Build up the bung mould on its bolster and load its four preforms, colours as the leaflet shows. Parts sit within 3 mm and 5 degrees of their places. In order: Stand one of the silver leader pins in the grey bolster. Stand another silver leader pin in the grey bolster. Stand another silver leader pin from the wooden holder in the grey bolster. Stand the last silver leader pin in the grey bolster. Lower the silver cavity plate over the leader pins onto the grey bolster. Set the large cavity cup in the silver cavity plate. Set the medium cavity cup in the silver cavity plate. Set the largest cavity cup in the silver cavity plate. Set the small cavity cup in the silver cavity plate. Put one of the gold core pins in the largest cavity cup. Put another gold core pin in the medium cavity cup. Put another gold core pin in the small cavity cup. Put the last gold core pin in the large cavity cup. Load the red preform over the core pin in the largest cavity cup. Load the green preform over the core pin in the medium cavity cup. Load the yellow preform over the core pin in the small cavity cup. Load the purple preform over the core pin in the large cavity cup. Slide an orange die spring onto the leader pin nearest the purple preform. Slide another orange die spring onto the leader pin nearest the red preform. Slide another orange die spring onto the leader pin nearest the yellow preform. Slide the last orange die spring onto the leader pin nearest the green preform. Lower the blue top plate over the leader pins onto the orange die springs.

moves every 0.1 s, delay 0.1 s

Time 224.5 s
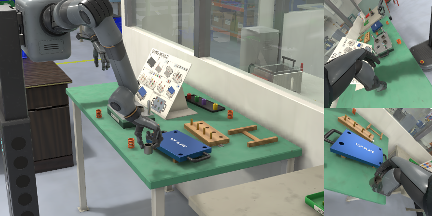C520 R483686668499600500597500523025t516525623i525566624m506567624r486542556e443554637 L414661876500600500436500577061t517492624i527415625m506414625r487460567e328577862

R499498507500493500500
R499498513500488500500e497502498
R498499517500483500500e496503497
R497500518500481500500e499503499
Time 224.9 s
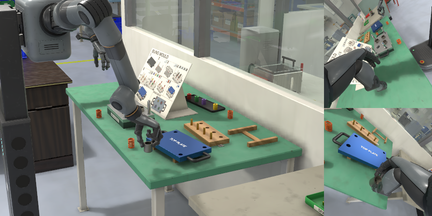C520 R483685672499600500593501536025t516525623i525566624m506567624r486542556e443554636 L414661876500600500436500577061t517492624i527415625m506414625r487460567e328577862

R497499519500481500500e502502501
R497499519500481500500
R496499519500481500500
R496499520500481500500
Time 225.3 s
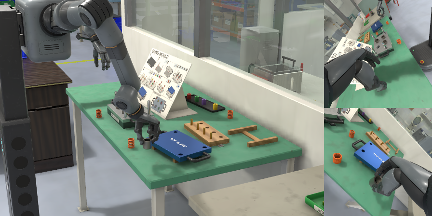C520 R482686680500600499579501561025t516525623i525566624m506567624r486542556e444555637 L414661876500600500436500577061t517492624i527415625m506414625r487460567e328578862

R497499520501481500500
R497499520501481500500
R496498521500481500500
R497497523500481500500
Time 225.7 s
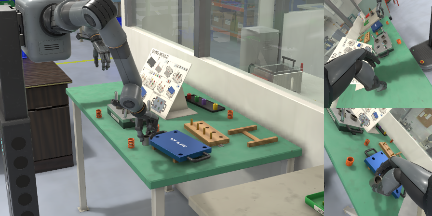C520 R480685689500600499559501581025t516525623i525566624m506567624r486542556e446556638 L414661876500600500436500577061t517492624i527415625m506414625r487460567e328578862

R497496524500481500500
R496495526500481500500
R495494530501481500500
R494491538501481500500
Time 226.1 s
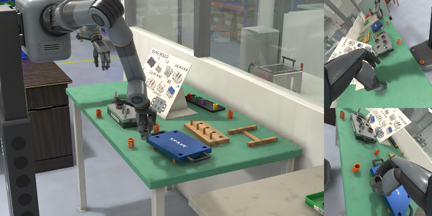C520 R479684700500600499533501594025t516525623i525566624m506567624r486542556e452556642 L414661876500600500436500577061t517492624i527415625m506414625r487460567e328578862

R493488545500481500500
R493484550500483500500
R492483552500484500500
R492482553500484500500
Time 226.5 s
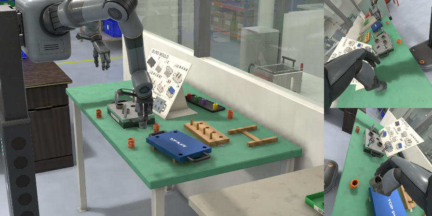C520 R476678719500600500507500600025t516525623i525566624m506567624r486542556e462552654 L414661876500600500436500577061t517492624i527415625m506414625r487460567e328578862

R491482553500484500500
R491482552500485500500
R492482552501485500500
R492482552501484500500
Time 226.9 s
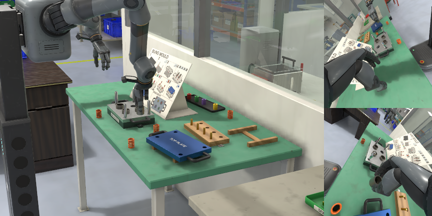C520 R472671742501600499483501599025t516525623i525566624m506567624r486542556e471546674 L414661876500600500436500577061t517492624i527415625m506414625r487460567e328577862

R492483552500484500500
R492485554500484500500t504525492
R492488555501485500500
R492493554501488500500
